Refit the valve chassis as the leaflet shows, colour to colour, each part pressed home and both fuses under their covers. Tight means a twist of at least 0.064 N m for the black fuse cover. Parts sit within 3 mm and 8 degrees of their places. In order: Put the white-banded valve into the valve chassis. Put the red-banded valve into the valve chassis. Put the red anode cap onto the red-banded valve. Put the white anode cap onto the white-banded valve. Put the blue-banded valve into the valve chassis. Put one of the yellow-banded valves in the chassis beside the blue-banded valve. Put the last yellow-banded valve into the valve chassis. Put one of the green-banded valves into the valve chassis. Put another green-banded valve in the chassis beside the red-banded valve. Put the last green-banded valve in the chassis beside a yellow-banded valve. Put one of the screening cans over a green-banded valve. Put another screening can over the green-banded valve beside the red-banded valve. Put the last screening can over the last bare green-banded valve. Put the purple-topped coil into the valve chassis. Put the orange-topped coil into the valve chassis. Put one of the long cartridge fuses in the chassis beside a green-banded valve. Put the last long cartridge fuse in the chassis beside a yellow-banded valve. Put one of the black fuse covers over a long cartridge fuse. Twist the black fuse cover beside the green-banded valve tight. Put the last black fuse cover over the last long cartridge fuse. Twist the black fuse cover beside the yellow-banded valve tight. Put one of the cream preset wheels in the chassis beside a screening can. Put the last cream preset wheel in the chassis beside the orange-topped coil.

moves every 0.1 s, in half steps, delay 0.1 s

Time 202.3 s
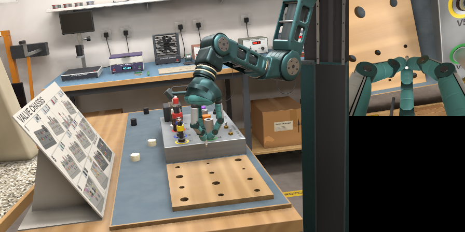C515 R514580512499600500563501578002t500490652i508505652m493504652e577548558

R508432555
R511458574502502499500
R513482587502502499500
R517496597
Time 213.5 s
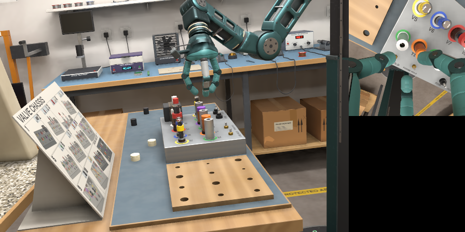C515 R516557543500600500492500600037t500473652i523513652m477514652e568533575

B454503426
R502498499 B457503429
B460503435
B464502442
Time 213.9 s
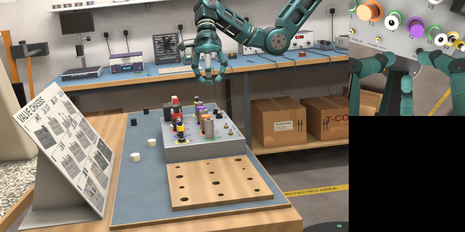C515 R524557580500600500514500599037t500473652i523513652m477514652e581533599

B471502452
R499502496 B477501462
B483501474
R496502495 B491501485
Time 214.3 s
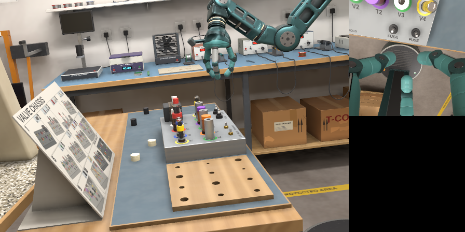C515 R533557599499600500527500596037t500473652i523513652m477514652e594533613

B499501492
B506501489
B514500477
B521500462
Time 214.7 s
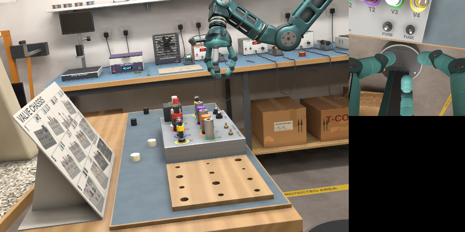C515 R533557603499600500530500595037t500473652i523513652m477514652e595533616

B528499450
R497502505 B533499440
B539498433
B542497427
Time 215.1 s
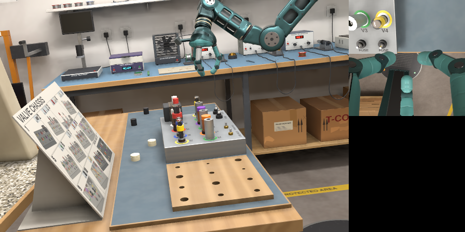C515 R520557624500600500544500590037t500473652i523513652m477514652e585533625

B545497421
B546496420
B546496420
B544496424
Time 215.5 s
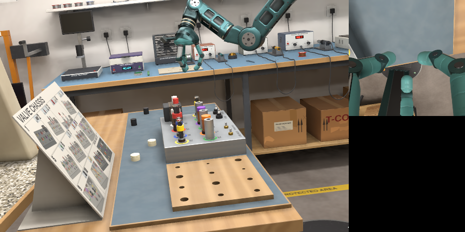C515 R506557659500600501564500577037t500473652i523513652m477514652e570533645

B542497430
B539497436
B534497443
B528498453
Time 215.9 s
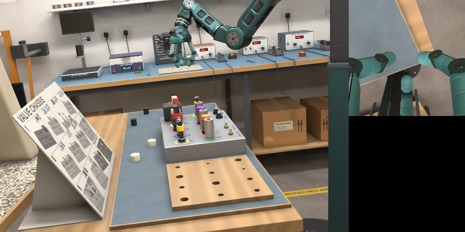C515 R502557692500600500578500562037t500473652i523513652m477514652e561533666

B522498467
B515499478
R502498496 B507499490
R499498493
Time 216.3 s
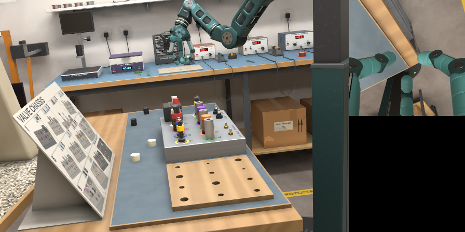C515 R501557708500600500584500555037t500473652i523513652m477514652e558533678

hold
R503498497
hold
hold
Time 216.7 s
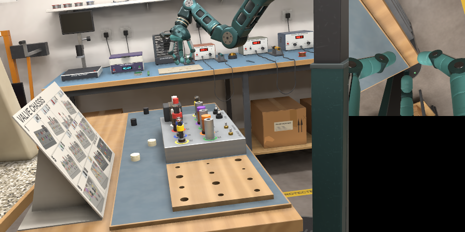C515 R502557707500600501584500555037t500473652i523513652m477514652e557533678

hold
hold
hold
R487500487
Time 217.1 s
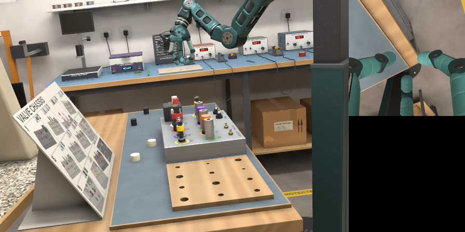C515 R501557708500600500584500555037t500473652i523513652m477514652e557533678

R468500477500502500500
R450500463500506500500
R434500450500508500500
R425500442500508500500
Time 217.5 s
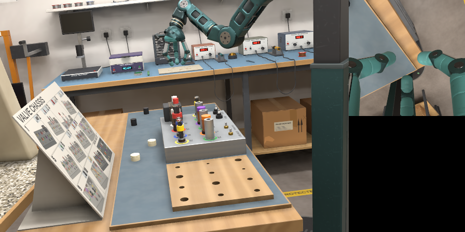C515 R495557703500600500585500553037t500473652i523513652m477514652e554533676

R421498440500508500500
R421502440500510503500
R422508442500510503500
R429520447501510502500
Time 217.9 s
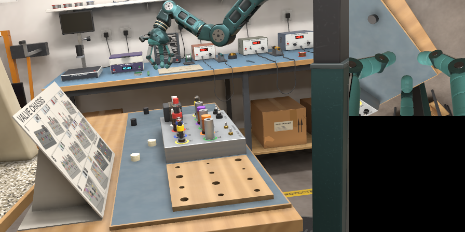C515 R476558688500600500589500546037t500473652i523513652m477514652e545529670

R435534452501510502500
R445550457501510502500
R453562464500508503500
R465578472498508501500
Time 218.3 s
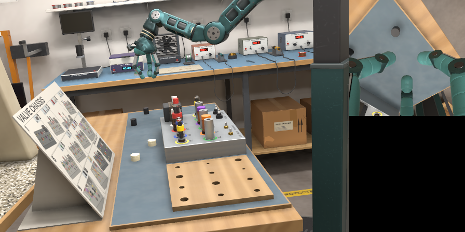C515 R463566678501600500592499539037t500473652i523513652m477514652e539526663

R475588482501510502500
R484590490501510502500
R491584495500508503500
R496566498
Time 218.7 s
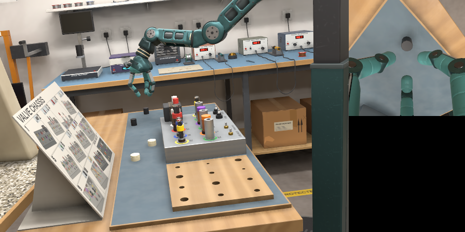C515 R458585674501600500594499533037t500473652i523513652m477514652e537525660

R500546500
R501522502
hold
R500502500500502500500
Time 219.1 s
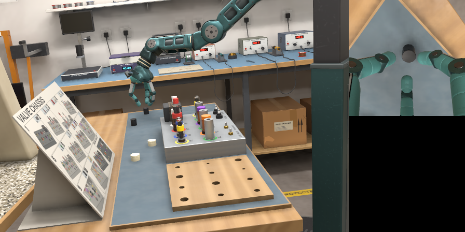C515 R457593674500600500595500532037t500473652i523513652m477514652e536524660

hold
R500500500
R501502502
R501514504
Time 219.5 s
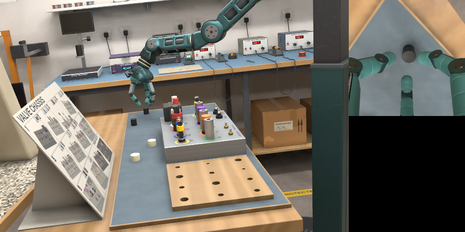C515 R457593674500600500595500531037t500473652i523513652m477514652e536524660

R499528506t500502500i498499500m502499500
R498530504t500504500i496498500m504498500
R498524504i496498500
R500514503t500504500i496497500m504498500
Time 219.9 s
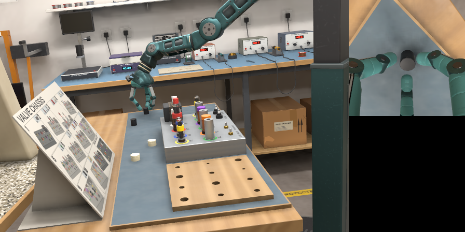C515 R457599675500600500595500531032t500476652i521512652m479512652e534521661

Rt500504500i496497500m504498500
Rt500504500i496497500m504498500
Rt500504500i496497500m504498500
Rt500504500i495497500m504498500
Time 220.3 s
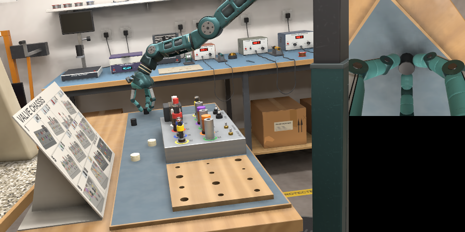C515 R457600675500600500595500531022t500480652i516509653m483510652e533520661

Rt500501500i498499499m501499500
R500500500t500505497i492496495m507496496
R500490500t500509495i486492491m513492492e500490500
R500474500t500512494i484491491m516491491e500474500
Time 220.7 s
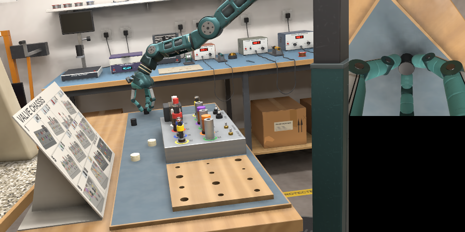C515 R457600675500600500595500531019t500482652i514508652m484509652e533520661

R500458500e503466500
R501450502e506468498
R501452502e504468499
R500460500e502464499
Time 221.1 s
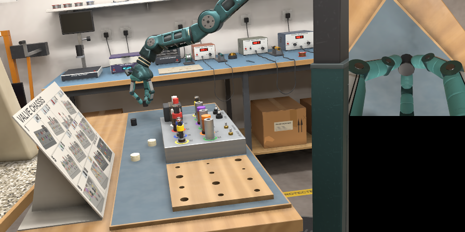C515 R457590675500600500595500531017t500483651i514508652m485509652e534514661

R500470500e498460501
R500482500e494458502
Re494476502
hold
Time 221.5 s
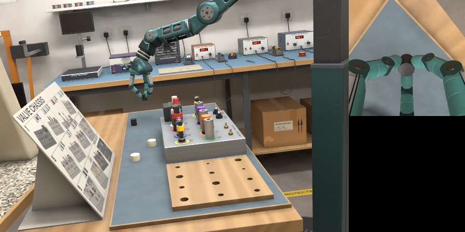C515 R457584675500600500595500531017t500483651i514508652m485509652e533506661

hold
hold
R500478497500494500500
R499456493500486500500
